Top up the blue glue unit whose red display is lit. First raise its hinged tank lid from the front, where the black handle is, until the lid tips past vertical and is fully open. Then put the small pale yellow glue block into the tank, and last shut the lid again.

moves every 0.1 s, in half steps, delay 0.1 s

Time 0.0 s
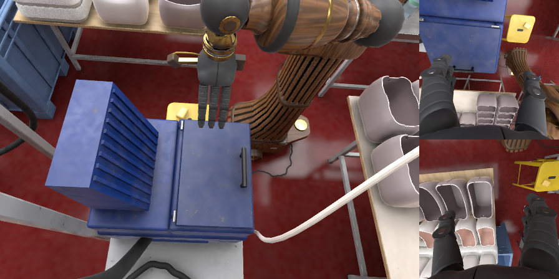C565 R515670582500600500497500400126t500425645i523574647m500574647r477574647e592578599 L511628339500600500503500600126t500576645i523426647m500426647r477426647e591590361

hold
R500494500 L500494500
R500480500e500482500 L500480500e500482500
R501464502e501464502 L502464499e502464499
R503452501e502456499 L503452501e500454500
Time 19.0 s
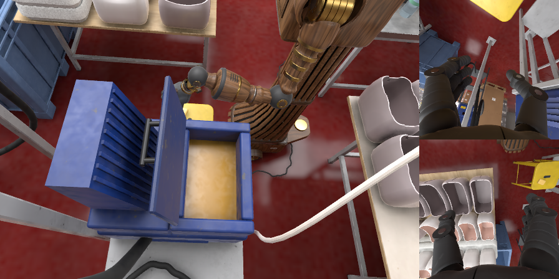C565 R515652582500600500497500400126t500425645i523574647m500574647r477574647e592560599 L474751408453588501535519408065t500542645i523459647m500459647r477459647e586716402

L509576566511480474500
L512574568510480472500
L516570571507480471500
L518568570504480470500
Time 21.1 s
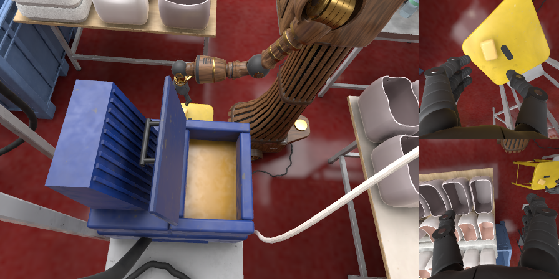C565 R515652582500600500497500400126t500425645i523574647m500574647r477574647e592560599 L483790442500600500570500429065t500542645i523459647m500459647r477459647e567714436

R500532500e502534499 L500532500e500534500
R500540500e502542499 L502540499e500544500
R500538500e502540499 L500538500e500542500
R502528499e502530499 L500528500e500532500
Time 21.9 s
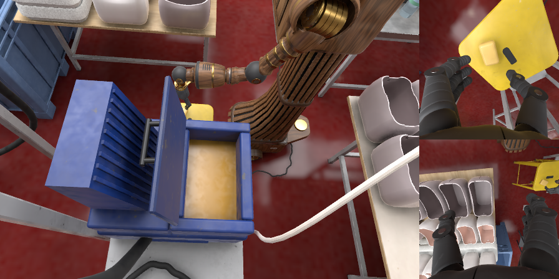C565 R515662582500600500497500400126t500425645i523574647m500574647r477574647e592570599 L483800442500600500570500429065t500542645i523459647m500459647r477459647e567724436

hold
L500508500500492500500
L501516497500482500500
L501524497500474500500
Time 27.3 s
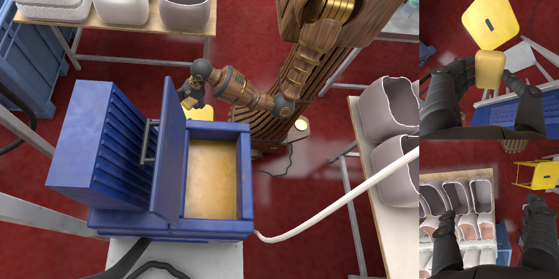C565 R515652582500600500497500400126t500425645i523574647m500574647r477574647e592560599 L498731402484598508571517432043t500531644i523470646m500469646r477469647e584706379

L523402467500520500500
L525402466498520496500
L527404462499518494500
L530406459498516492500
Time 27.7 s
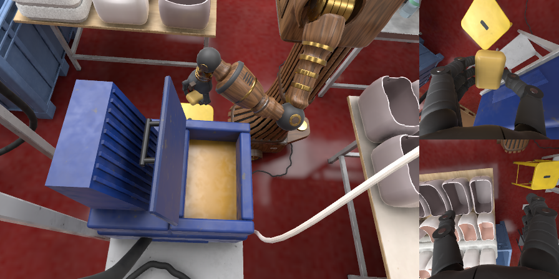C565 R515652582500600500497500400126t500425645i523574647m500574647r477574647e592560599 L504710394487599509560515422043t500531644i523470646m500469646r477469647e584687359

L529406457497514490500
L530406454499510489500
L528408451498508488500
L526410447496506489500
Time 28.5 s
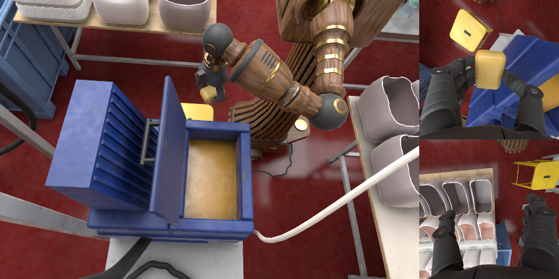C565 R515652582500600500497500400126t500425645i523574647m500574647r477574647e592560599 L515675374503600505550503413043t500531644i523470646m500469646r477469647e588643339

L508470464499504494500e520432496
L506472465499504494500e527400499
R503500501 L507464455497508495500e520422503
L507454433499510494500e514448504
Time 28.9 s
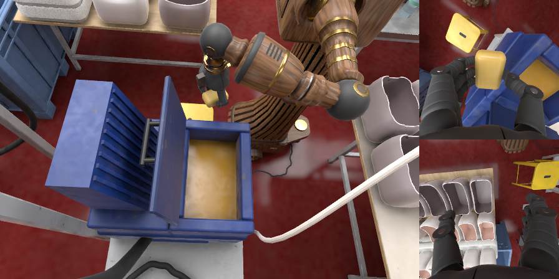C565 R515653582500600500497500400126t500425645i523574647m500574647r477574647e592560599 L516667364508600503545499411043t500531644i523470646m500469646r477469647e593623339

L502454412502512495500e509456504
L497464399502512495500e507454508
L498476396503512494500
L497484394504510495500
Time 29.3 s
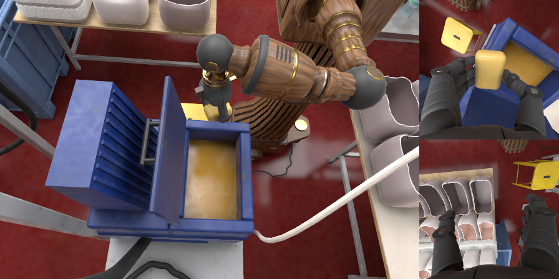C565 R515652582500600500497500400126t500425645i523574647m500574647r477574647e592560599 L516659346512599504538499408043t500531644i523470646m500469646r477469647e594616340

L496492397503508501500t500468488r500521494
L496498400502506504500
L493506399500504504500
L492514397497504506500
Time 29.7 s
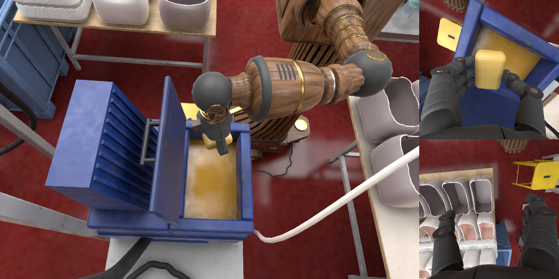C565 R515652582500600500497500400126t500425645i523574647m500574647r477574647e592560599 L515658320511599507533503406043t500531644i523470646m500469646r477469646e590604343

L493524399493502508500
L494536405490502507500
R500498500 L496554422489502506500
L499578453491500505500
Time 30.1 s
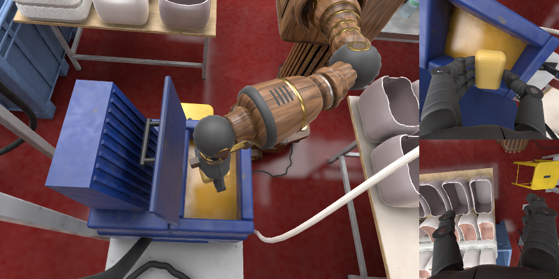C565 R515652582500600500497500400126t500425645i523574647m500574647r477574647e592560599 L514665301507600503531501405043t500531644i523470646m500469646r477469646e584603344

L501592481
L502594495
L502580499
L501564502
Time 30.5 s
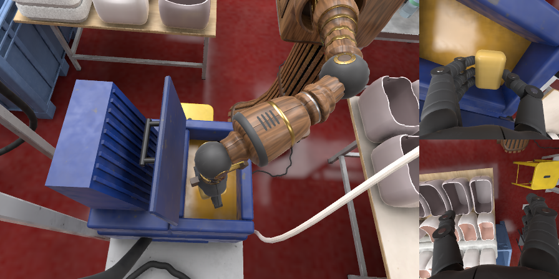C565 R515652582500600500497500400126t500425645i523574647m500574647r477574647e592560599 L514686297506600500531499405043t500531644i523470646m500469646r477469646e581612343

L499550503
L499540503
L501528502
L500518500
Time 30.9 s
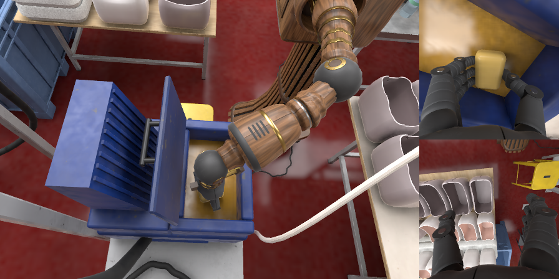C565 R515652582500600500497500400126t500425645i523574647m500574647r477574647e592560599 L514695297506600500531498405043t500531644i523470646m500469646r477469646e579614343

L502510499t500482495i500510498m500511498r500512498
L500502500t500498500i500501500m500501500r500501500
Lt500501500i500499500m500499500r500499500
Lt500502500i500497500m500497500r500497500
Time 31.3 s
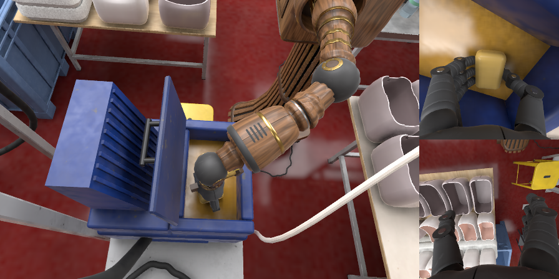C565 R515652582500600500497500400126t500425645i523574647m500574647r477574647e592560599 L514697297505600500531498405047t500533645i523469646m500468647r477468647e579614343

Lt500503500i500496500m500496500r500496500
Lt500506500i500494500m500494500r500494500
Lt500507500
Lt500505500i500496500
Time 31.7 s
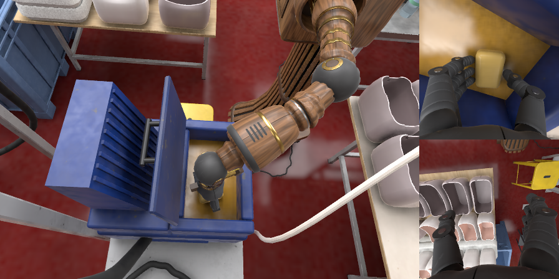C565 R515652582500600500497500400126t500425645i523574647m500574647r477574647e592560599 L514697297505600500531498405054t500536645i523464646m500464647r477464647e579614343

hold
hold
hold
hold
hold
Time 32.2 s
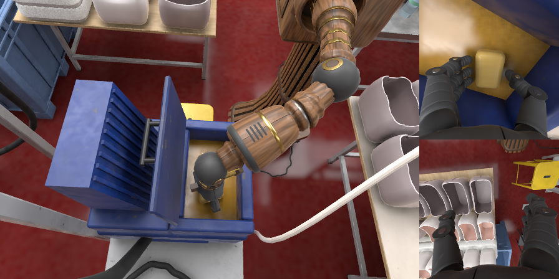C565 R515652582500600500497500400126t500425645i523574647m500574647r477574647e592560599 L514697297505600500531498405060t500540644i523462646m500462647r477462647e579614343

hold
L503500501
hold
hold
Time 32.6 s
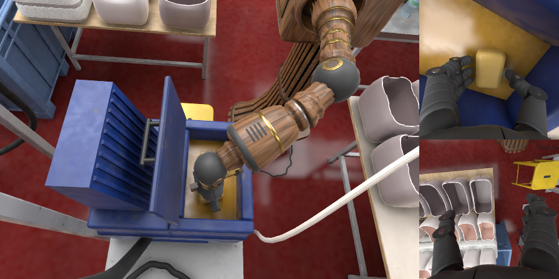C565 R515652582500600500497500400126t500425645i523574647m500574647r477574647e592560599 L514697297505600500531498405060t500540644i523462646m500462647r477462647e579614343

hold
L502498499
L498496501
L496480502500498500500
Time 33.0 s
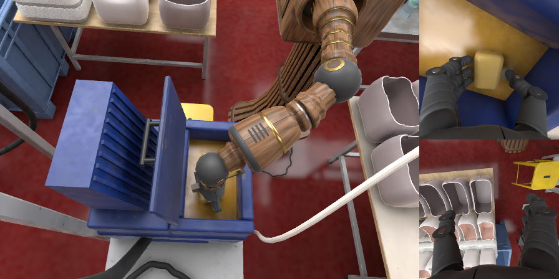C565 R515652582500600500497500400126t500425645i523574647m500574647r477574647e592560599 L514697297505600500531498405060t500540644i523462646m500462647r477462647e579614343

L497456499500494500500t500497500i500503500m500503500r500503500
L498428492500484500500t500488500i500512500m500512500r500512500
L500408488503472501500
L500400488504466503500t500488500i500512500m500512500r500512500
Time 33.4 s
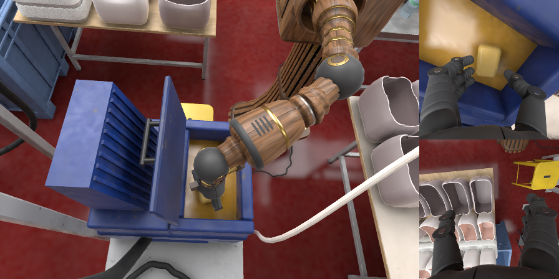C565 R515652582500600500497500400126t500425645i523574647m500574647r477574647e592560599 L513685296505600501540499408050t500535645i523467647m500467647r477467647e580611343

R502500499 L500404491504464503500t500497500i500501500m500502500r500502500
L495406496506464503500t500487497i500507498m500507498r500507498
L491408500506466503500t500496500i500504500m500504500r500504500
L487408505506466506500t500489497i500507499m500507499r500507499
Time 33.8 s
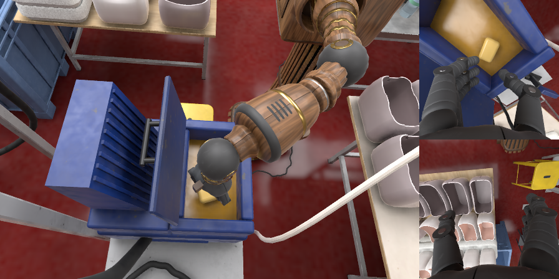C565 R515652582500600500497500400126t500425645i523574647m500574647r477574647e592560599 L512661295501600506565504424028t500523644i523477646m500477646r477476646e576602347

L485406510507464508500t500501502i500500501m500500501r500501501
L484402516507466510500t500494498i500503499m500503499r500503499
L484402520507468510500t500503502i500499501m500499501r500499501
L483410523507468510500r500499500
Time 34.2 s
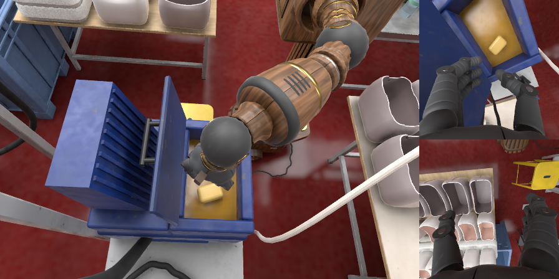C565 R515652582500600500497500400126t500425645i523574647m500574647r477574647e592560599 L508643297493599510580512441023t500520644i523479646m500479646r477479646e574596350

L481420524505466509500
L471436518501464506500
L464450513499464503500
L450458513496464500500
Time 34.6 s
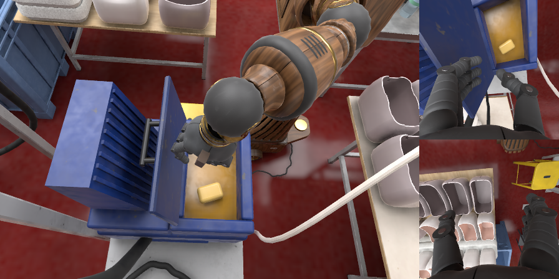C565 R515652582500600500497500400126t500425645i523574647m500574647r477574647e592560599 L503626301485598509592517465027t500523645i523478647m500478647r477478646e572589354

L440462519494466501500
L431474528495468503500
L431486533495470503500
L449508528495478503500
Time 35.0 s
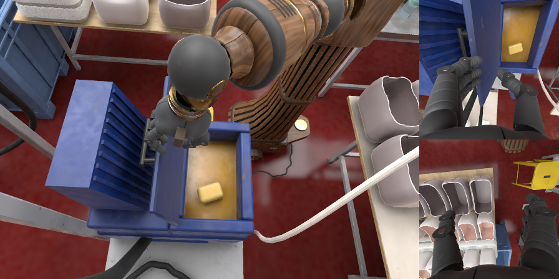C565 R515652582500600500497500400126t500425645i523574647m500574647r477574647e592560599 L489620306483598501598517489027t500523645i523478647m500478647r477478646e560587362

L471530518497488504500
L491540509499494503500
L504538503499498503500
L505528502
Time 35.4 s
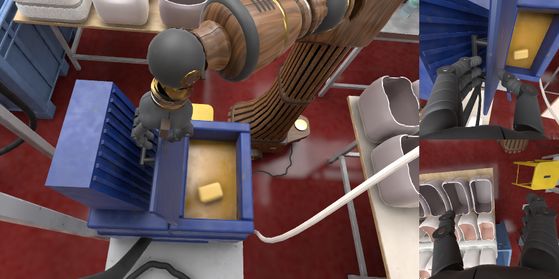C565 R515652582500600500497500400126t500425645i523574647m500574647r477574647e592560599 L483626310482598498598518498027t500523645i523478647m500478647r477478646e560585363

R502498499 L505516504
R499500503
R496502502
R496500500
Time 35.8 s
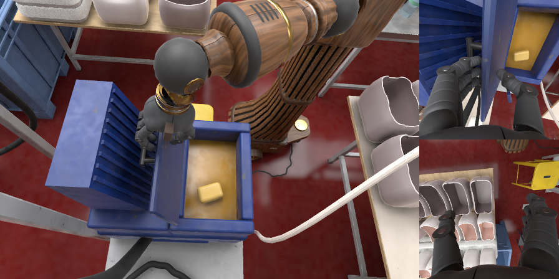C565 R516652582500600500497500400126t500425645i523574647m500574647r477574647e593560599 L484629311481598498598519497027t500523645i523478647m500478647r477478646e564584361

L499502498
hold
hold
L504498503500502500500
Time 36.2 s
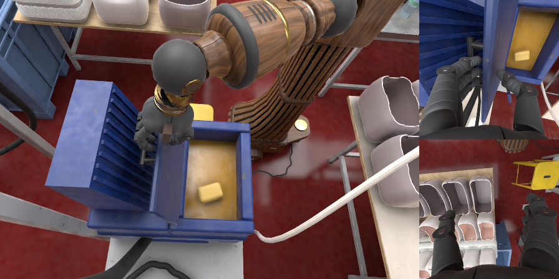C565 R515652582500600500497500400126t500425645i523574647m500574647r477574647e592560598 L484630310481598498598519497027t500523645i523478647m500478647r477478646e564585361

hold
L501498502
hold
hold
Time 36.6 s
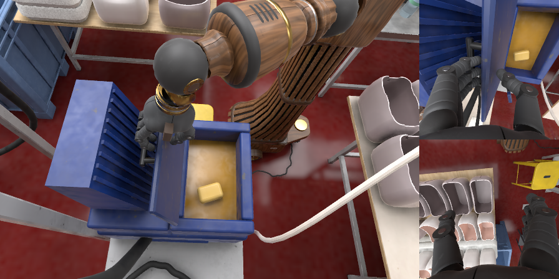C565 R515652582500600500497500400126t500425645i523574647m500574647r477574647e592560599 L484629311481598498598519497027t500523645i523478647m500478647r477478646e564585361

hold
L509498500
R500500500 L519496501
L532492501
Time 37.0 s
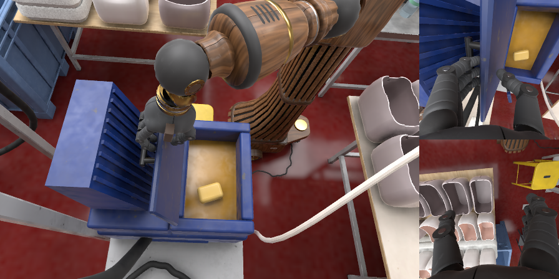C565 R515652582500600500497500400126t500425645i523574647m500574647r477574647e592560599 L485630311481598498598519496027t500523645i523478647m500478647r477478646e565584361

L545492498
L560492497m500501499r500501500
L571494496501498497500r500502500
L575500496i500502499
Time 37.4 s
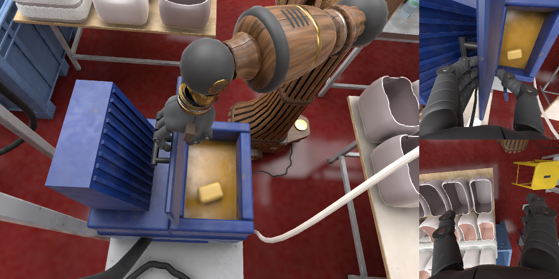C565 R515652582500600500497500400126t500425645i523574647m500574647r477574647e592560599 L497628310481598498598518497028t500523645i523477647m500477647r477477647e582585353

R504498500 L573506497m500502499
L561508499
L547510499501500497500r500502500
L536510499i500502500m500501500r500501500
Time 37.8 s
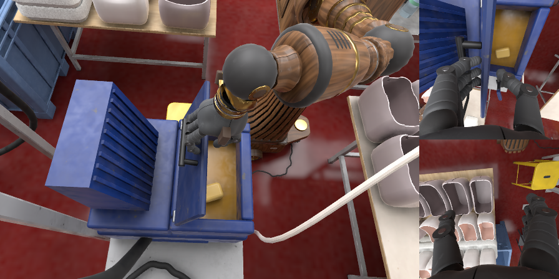C565 R515652582500600500497500400126t500425645i523574647m500574647r477574647e592560599 L509630310481598498598519497027t500523645i523478646m500478646r477478647e594594347

L526508502i500501500
L517506502
L512502500
L509492500499500498500
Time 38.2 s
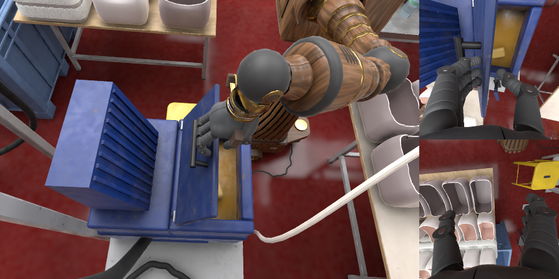C565 R515652582500600500497500400126t500425645i523574647m500574647r477574647e592560599 L514631310482598498598518497027t500523645i523478647m500478646r477478647e599604342

L507480501500500496500
L503476501501500493500i500499500
L492476502500502491500i500501500
L480478502498500492500
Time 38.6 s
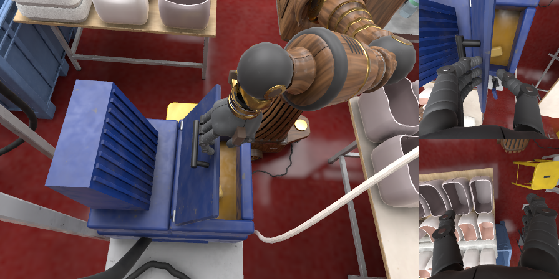C565 R515652582500600500497500400126t500425645i523574647m500574647r477574647e592560599 L515627309487599498599513497027t500523645i523478647m500478646r477478647e596595346

L474480503499500494500t500499500i500500501r500501500
L470480500500500496500t500494498i500502499m500502499r500504499
L468478499500500496500t500498500i500502500m500502500r500502500
L464492501500500496500t500493498i500504499m500503500r500504499
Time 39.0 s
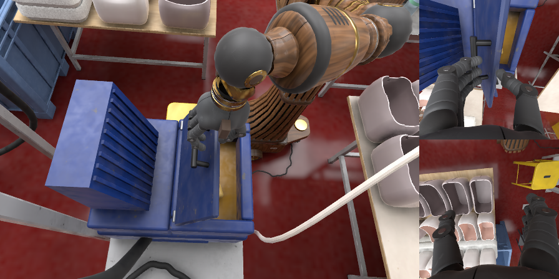C565 R515652582500600500497500400126t500425645i523574647m500574647r477574647e592560599 L509623310491600497600508497024t500521644i523479647m500479646r477480647e589586351

L464512501501500493500t500501501i500501500m500501501r500500501
L473522501500500491500r500499500
L484520500498500492500r500499500
L495512498
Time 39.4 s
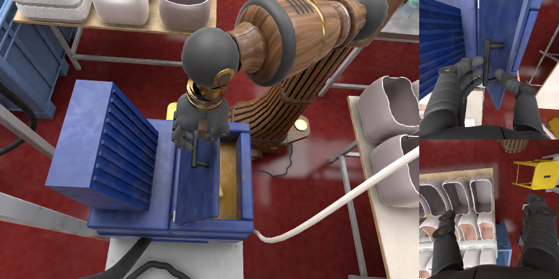C565 R515652582500600500497500400126t500425645i523574647m500574647r477574647e592560599 L503626310498600497600502497022t500520645i523481646m500480647r477481647e576583357

Lt500501500
hold
hold
hold
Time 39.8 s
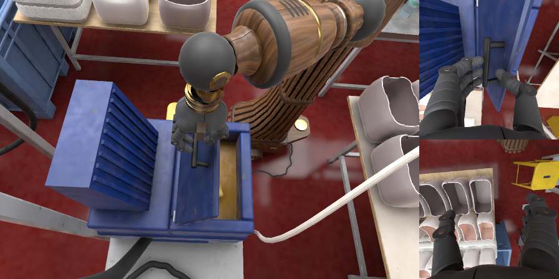C565 R515652582500600500497500400126t500425645i523574647m500574647r477574647e592560599 L503627310498600497600502497023t500521645i523481646m500480647r477481646e575583357

hold
hold
L493500504
L491498505
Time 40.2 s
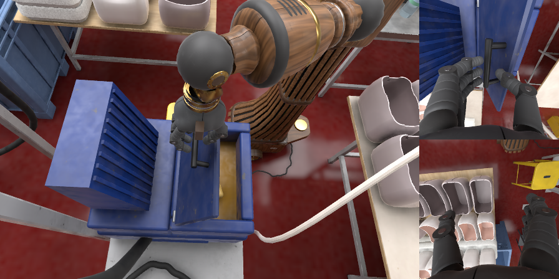C565 R515652582500600500497500400126t500425645i523574647m500574647r477574647e592560599 L502627310498600497600501497023t500521645i523481646m500480647r477481646e575583357

L496498502
R500500500
hold
L502500499502500499500
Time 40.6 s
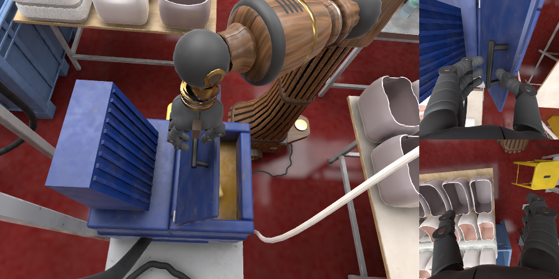C565 R515652582500600500497500400126t500425645i523574647m500574647r477574647e592560599 L501627311498600497600502497023t500521645i523481646m500480647r477481646e573582358

L502500499
L500502500501500497500
L498506501499500494500
L496514502499500489500
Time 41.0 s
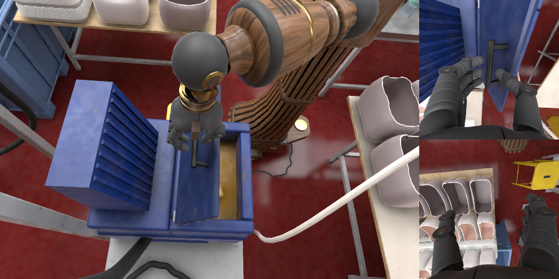C565 R515652582500600500497500400126t500425645i523574647m500574647r477574647e592560599 L501627310500600498600500497023t500521645i523481646m500480647r477481646e572583358

L495520503500500487500
L496524500500500487500
L497524499500500487500t500497500i500502500m500503500r500502500
L502520499499500489500t500495500i500504500m500506500r500505500
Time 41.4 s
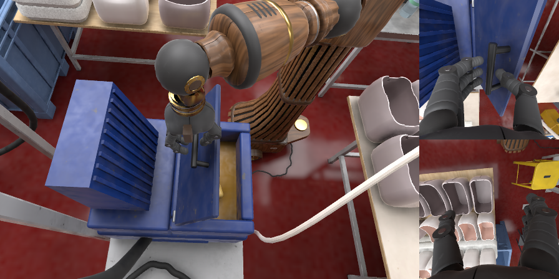C565 R515652582500600500497500400126t500425645i523574647m500574647r477574647e592560599 L500632311511599497599489497022t500521645i523481646m500481647r477481646e564585361

L502514499499500494500t500495500
L503506501500500496500t500495500i500504500m500506500r500505500
L503500501t500495500i500504500m500506500r500505500
Lt500495500i500504500r500505500
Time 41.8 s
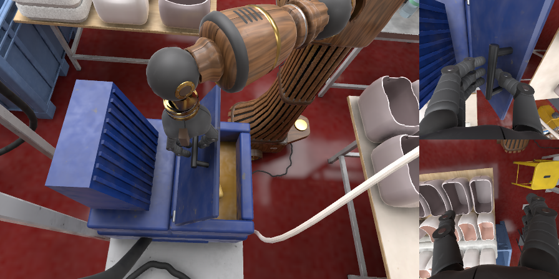C565 R515652582500600500497500400126t500425645i523574647m500574647r477574647e592560599 L501634310515599497599485497011t500516645i523485646m500487647r477486647e562586361

Lt500496500i500504500
R502498499 Lt500498499i500500499m500501499r500501500
Lt500491496i500502499m500504498r500503499
R500500500 L502500499t500486493i500505498m500507497r500506497
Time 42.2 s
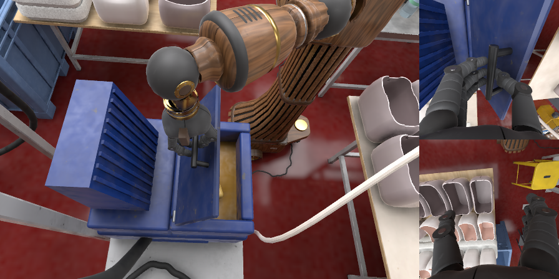C565 R515652582500600500497500400126t500425645i523574647m500574647r477574647e592560599 L501634311515599496599485497005t500513645i523488646m500490647r477490647e562586361

L504502500501500497500t500484492i500507498m500508497r500507497
L512502500500500496500t500486492i500506497m500506497r500506497
R497500499 L521506500501500493500t500489495i500504498m500506498
L540512499500500487500t500492497i500502500m500506498r500504499
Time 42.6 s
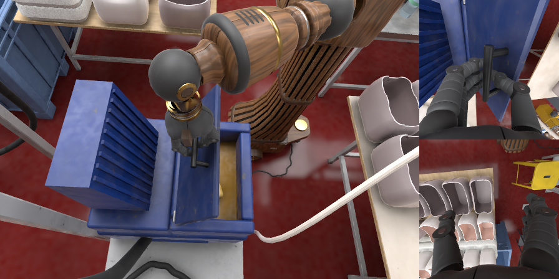C565 R515652582500600500497500400126t500425645i523574647m500574647r477574647e592560599 L503635310517598497598483497000t500505641i523494644m500493645r477494645e563586361

R504498500 L558522498498500480500
L565530499499500478500t500507504i500496504m500499501r500495503
L564534500499500478500i500495503r500493504
L552534499499500482500i500496502r500494502
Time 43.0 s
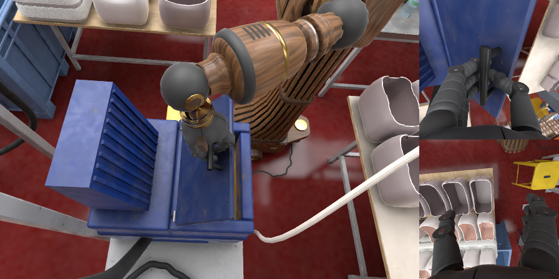C565 R515652582500600500497500400126t500425645i523574647m500574647r477574647e592560599 L515641310531595496595468497000t500506643i523493645m500491647r477494645e570587356

L524522498
L504506500500500496500
hold
hold
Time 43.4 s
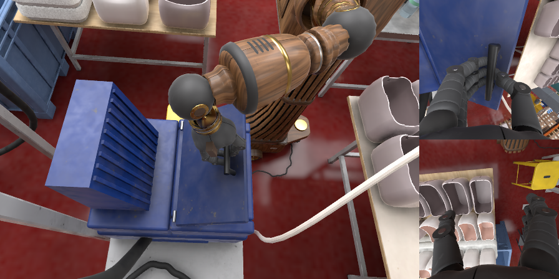C565 R515652582500600500497500400126t500425645i523574647m500574647r477574647e592560599 L520645310538593496593462497003t500511645i523491647m500491647r477490646e574590353

hold
hold
L521514497500500496500t500499499
L539530497500500488500
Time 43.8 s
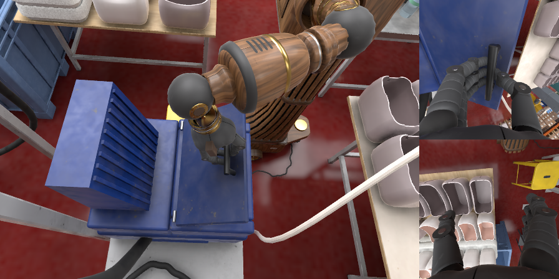C565 R515652582500600500497500400126t500425645i523574647m500574647r477574647e592560599 L521645310538592496592462497003t500512645i523491647m500491647r477490646e574590353

L544544497500500484500
L544552497498500480500
L539560497498500480500
L531560499501500481500t500499500
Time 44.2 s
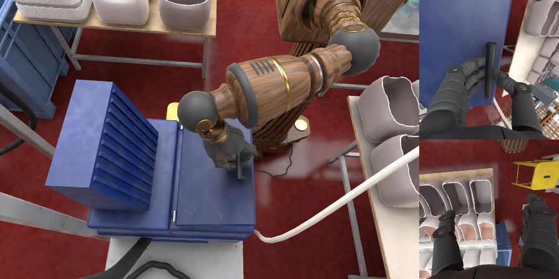C565 R515652582500600500497500400126t500425645i523574647m500574647r477574647e592560599 L532657309551586495586449497003t500512645i523490647m500490647r477489646e580599347

L523552501500500484500r500501500
L517542502499500489500
L512532500500500491500r500502500
L509522500
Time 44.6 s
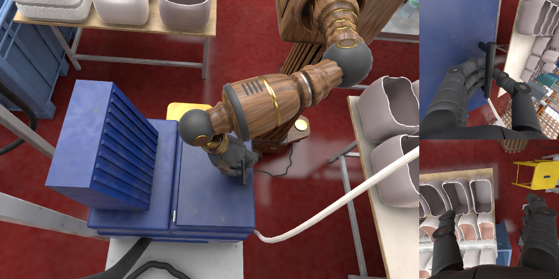C565 R515652582500600500497500400126t500425645i523574647m500574647r477574647e592560599 L536667309559581495581441497004t500512645i523490647m500490647r477489647e579603346

L505514502500500496500m500500499
L503510501
L503506501
L503504501
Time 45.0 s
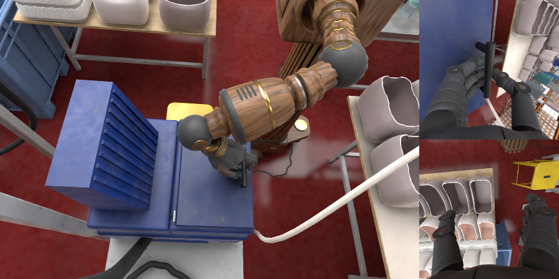C565 R515652582500600500497500400126t500425645i523574647m500574647r477574647e592560599 L537670309561579495579439497004t500511645i523490647m500490647r477490647e578604346

L503502501499500498500m500501500
hold
L500502500
Lr500499500
